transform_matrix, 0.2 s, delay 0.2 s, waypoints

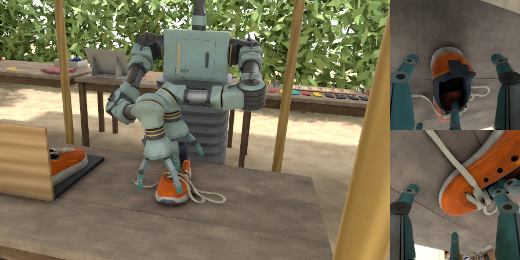R 568 -18 59, -1 21 -98, -22 95 20, 142, tips 0 -82 146, 67 40 148, -71 41 147. L 399 1 64, 1 21 -98, -55 82 17, 142, tips 0 82 146, 71 -41 146, -69 -39 148. Base. Camera 1448 171 535, -94 -11 -32, -13 99 5
right matrix: -0.976 -0.217 -0.008 0.568 -0.214 0.954 0.208 -0.018 -0.037 0.205 -0.978 0.059; gripper: 0.142; thumb: 0.000 -0.082 0.146; index: 0.067 0.040 0.148; middle: -0.071 0.041 0.147
left matrix: -0.837 -0.548 0.006 0.399 -0.534 0.818 0.213 0.001 -0.122 0.174 -0.977 0.064; gripper: 0.142; thumb: 0.000 0.082 0.146; index: 0.071 -0.041 0.146; middle: -0.069 -0.039 0.148
base: 0.000 0.000 0.000

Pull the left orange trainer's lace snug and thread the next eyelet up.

right matrix: -0.975 -0.222 -0.006 0.566 -0.221 0.969 0.109 -0.024 -0.018 0.108 -0.994 0.071; thumb: 0.000 -0.083 0.146; index: 0.078 0.042 0.144
left matrix: -0.838 -0.545 0.014 0.399 -0.541 0.834 0.106 -0.005 -0.069 0.081 -0.994 0.074; thumb: 0.000 0.083 0.146; middle: -0.077 -0.046 0.143
